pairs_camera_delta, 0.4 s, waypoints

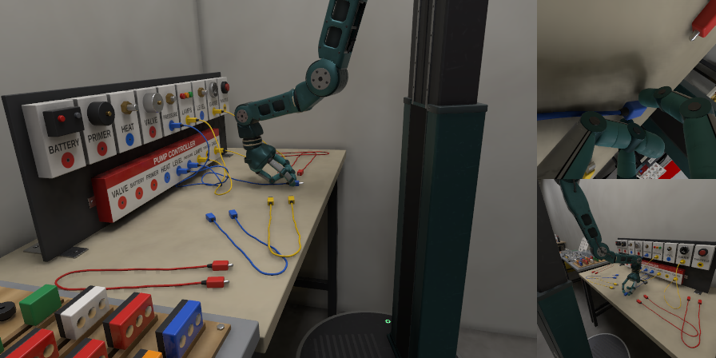R 62 11 1165, 73 67 12, 67 -68 -30, 33, tips 0 27 114, 20 12 153, -21 12 152. Base. Camera 372, -5 -95 -30

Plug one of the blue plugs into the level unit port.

position x=+0 y=+1 z=-1 rotation rx=+0.2 ry=-0.7 rz=-0.5 grip=-25 thumb thumb_x=+0 thumb_y=+0 thumb_z=-1 index index_x=-25 index_y=-14 index_z=-13 middle middle_x=+25 middle_y=-14 middle_z=-12 | base forward=+0 left=+0 turn_left=+0.0
